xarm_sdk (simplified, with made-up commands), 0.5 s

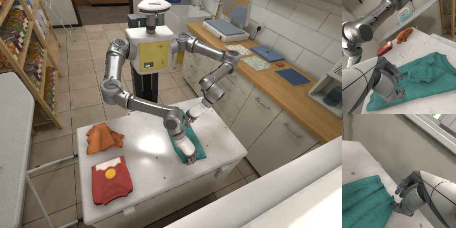R 830 -86 71, -2 3 -100, 95 33 -1, 24, tips 15 31 134, 25 71 135, 6 71 135, -11 71 131. L 650 31 91, -2 -3 -100, -13 99 -3, 24, tips 16 -32 134, 24 -72 135, 6 -72 135, -11 -72 131. Base. Camera 1129 -381 829, -58 33 -74, 41 91 9
right.set_servo_cartesian([829.9, -86.4, 70.7, -179.2, -1.9, 108.9])
right.set_gripper_position(194)
right.move_thumb(15.4, 31.4, 134.1)
right.move_index(24.8, 71.3, 134.9)
right.move_middle(6.2, 71.3, 135.0)
right.move_ring(-11.2, 71.2, 131.0)
left.set_servo_cartesian([649.8, 30.8, 90.5, -178.4, -1.5, -172.5])
left.set_gripper_position(197)
left.move_thumb(15.5, -31.8, 133.6)
left.move_index(24.4, -71.7, 135.0)
left.move_middle(6.5, -72.5, 134.9)
left.move_ring(-11.2, -71.8, 131.5)
base.move(0.0, 0.0, 0.0)

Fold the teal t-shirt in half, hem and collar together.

right.set_servo_cartesian([834.3, -87.9, 67.2, -178.2, -5.1, 108.5])
right.set_gripper_position(192)
right.move_thumb(14.8, 30.6, 133.8)
right.move_index(24.8, 70.3, 134.9)
right.move_middle(6.3, 71.2, 135.0)
right.move_ring(-11.2, 71.1, 131.1)
left.set_servo_cartesian([732.2, 35.8, 89.0, -179.5, -3.2, -152.9])
left.set_gripper_position(200)
left.move_thumb(14.9, -30.2, 134.1)
left.move_index(24.6, -71.0, 135.4)
left.move_middle(6.5, -71.5, 134.9)
left.move_ring(-11.2, -71.0, 131.5)
base.move(-0.1, 0.0, 0.0)
